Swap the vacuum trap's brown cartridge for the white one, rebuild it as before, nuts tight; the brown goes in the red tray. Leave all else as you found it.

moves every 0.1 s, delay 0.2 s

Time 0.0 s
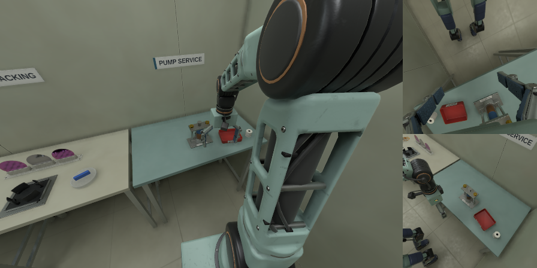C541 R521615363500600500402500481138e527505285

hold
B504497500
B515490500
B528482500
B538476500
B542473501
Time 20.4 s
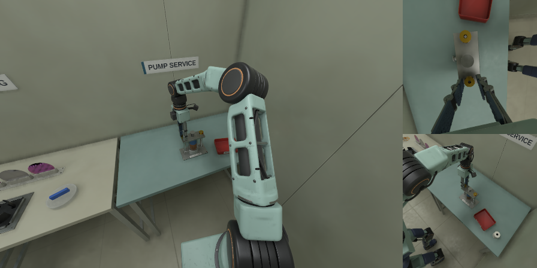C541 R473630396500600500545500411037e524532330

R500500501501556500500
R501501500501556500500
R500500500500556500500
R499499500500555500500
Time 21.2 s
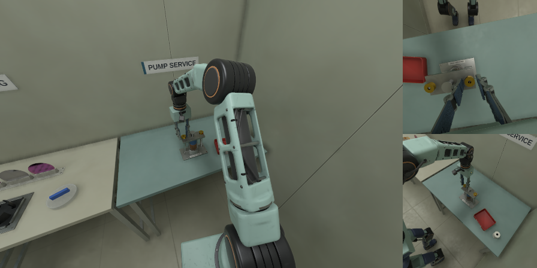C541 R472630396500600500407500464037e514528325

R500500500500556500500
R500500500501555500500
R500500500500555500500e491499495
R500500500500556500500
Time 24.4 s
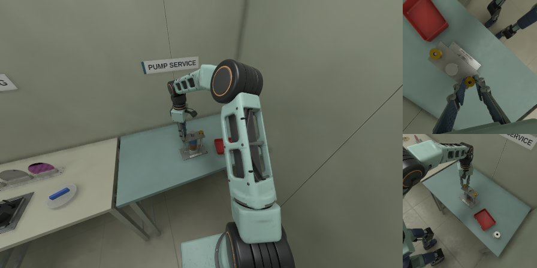C541 R473630396500600501488501401027e521531328

R500499500499444500500
R500499500499445500500
R500499500499444500500
R500499500499445500500
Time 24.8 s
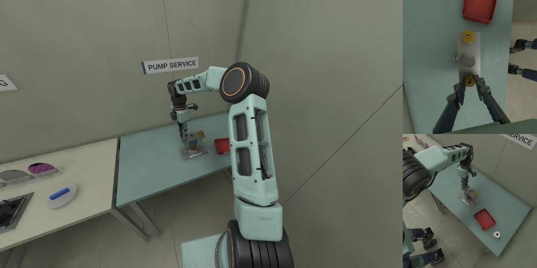C541 R473630396500600501566501425027e527533331

R500499500500444500500
R500499500500448500500e512511507
R499499500500467500500
R500500500
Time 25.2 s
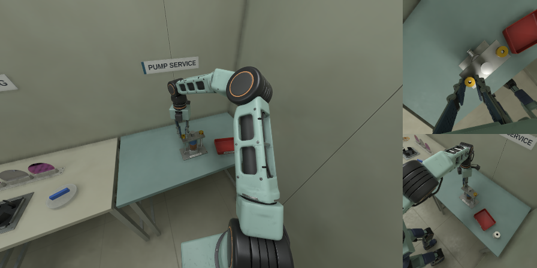C541 R473629396500600500600500499027e531537334

hold
R500500500500500500500
hold
R500498500
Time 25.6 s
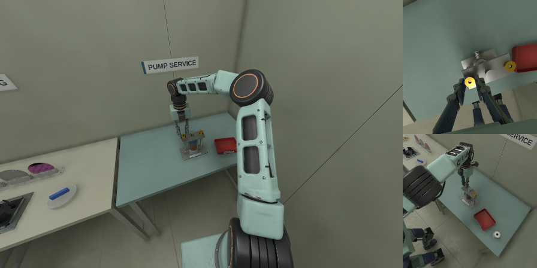C541 R472629396500600500596500528027e533539335

R500490499
R500481499500501500500
R498480498500505500500
R494485497500511500500
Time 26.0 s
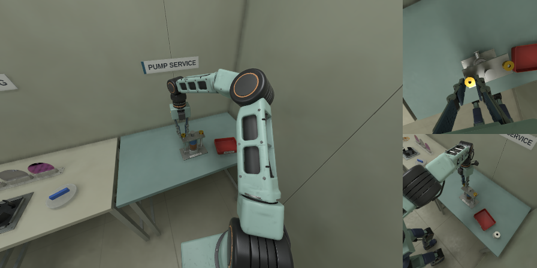C541 R472626396500600500596500528027e533538334

R486494492500522500500
R479502487500533500500
R476510485500540499500
R477514486500543499500
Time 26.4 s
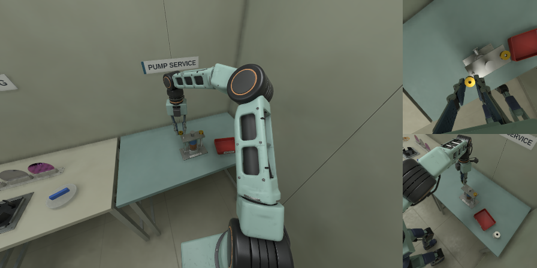C541 R468621393500600500600500503027e530535332

R479517487500544500500
R481517488501544501500
R483519489501544500500
R485520491500544500500
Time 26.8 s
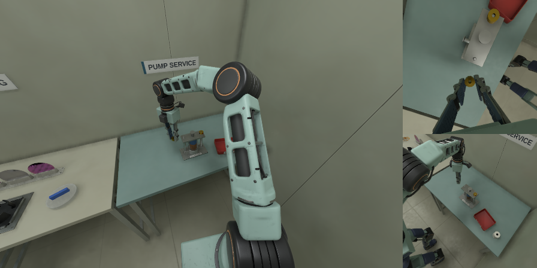C541 R459628387500600500582500443027e521533330

R486522492500544500500e485503501
R488523493500543500500e485504501
R489524493500543500500
R490525494501544500500
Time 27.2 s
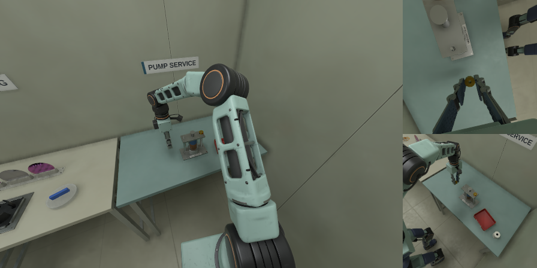C541 R452637383500600500530500405027e514533329

R492526495501544500500
R494528495500544500500
R495530496500543500500
R496531497501542500500
